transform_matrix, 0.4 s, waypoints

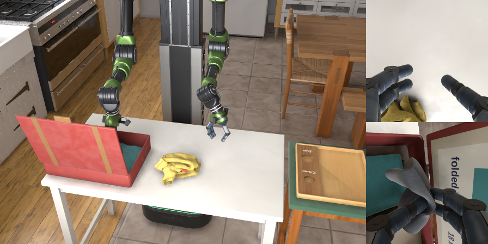R 637 -156 177, 55 0 -84, 84 -1 55, 0, tips 0 -7 142, 12 11 146, -12 10 145. L 363 287 98, 0 0 -100, 42 91 0, 40, tips 0 29 145, 12 -28 146, -12 -28 146. Base. Camera 1903 487 1232, -81 -20 -56, -23 97 -1
right matrix: 0.007 0.837 0.548 0.637 1.000 -0.009 0.002 -0.156 0.007 0.548 -0.837 0.177; gripper: 0.000; thumb: 0.000 -0.007 0.142; index: 0.012 0.011 0.146; middle: -0.012 0.010 0.145
left matrix: -0.907 0.420 0.002 0.363 0.420 0.907 0.001 0.287 -0.001 0.002 -1.000 0.098; gripper: 0.040; thumb: 0.000 0.029 0.145; index: 0.012 -0.028 0.146; middle: -0.012 -0.028 0.146
base: 0.000 0.000 0.000

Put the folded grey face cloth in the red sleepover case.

right matrix: 0.001 0.849 0.528 0.647 1.000 -0.002 0.002 -0.157 0.003 0.528 -0.849 0.139; gripper: 0.001; thumb: 0.000 0.015 0.129; index: 0.012 -0.011 0.134; middle: -0.012 -0.011 0.134
left index: 0.012 -0.029 0.147
